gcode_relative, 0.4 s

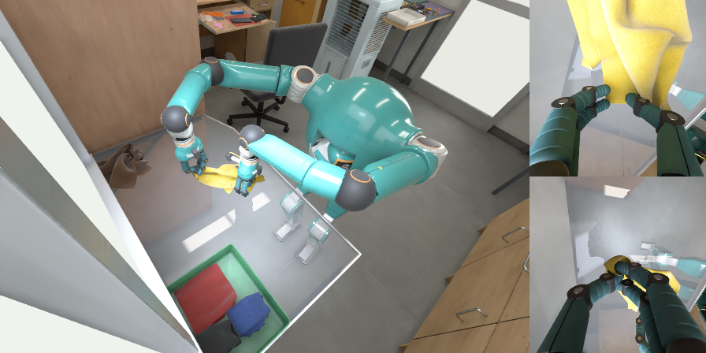R 531 -272 887, -17 4 -98, -98 -7 17, 0, tips 0 0 143, 12 4 146, -12 -6 144. L 436 -124 859, -1 -1 -100, -96 -30 1, 20, tips 0 19 145, 12 -18 146, -12 -18 146. Base. Camera 814 227 1574, -50 -38 -78, -71 69 12

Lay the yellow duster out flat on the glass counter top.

T2 G91 G1 X0.0 Y-0.2 Z-4.0 A0.0 B0.0 C0.0 S14.3
T2 M100 (thumb) 0.0 -5.2 0.0
T2 M100 (index) 0.0 4.8 -0.1
T2 M100 (middle) 0.0 4.3 -0.1
